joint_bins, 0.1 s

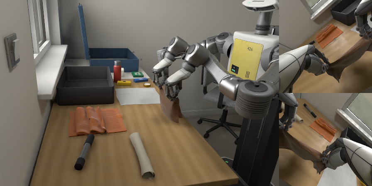R joints 57 45 -52 137 50 -108 84, 531 -106 144, -14 -1 -99, 99 3 -14, 0, tips 19 52 131, 28 63 136, 6 55 133, -11 47 60. L joints 65 47 -60 136 53 -102 91, 533 85 146, -15 0 -99, -99 3 15, 0, tips 19 -54 131, 27 -63 136, 5 -53 132, -11 -47 60. Torso joints 641. Base. Camera 953 1004 551, -24 -90 -36, -97 24 5

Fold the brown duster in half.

128 128 128 128 128 128 128 0 128 128 129 128 128 128 128 128 128 128 128 128 128 128 128 128 128 128 128 0 128 128 128 128 128 128 128 128 128 128 128 128 128 128 128 128
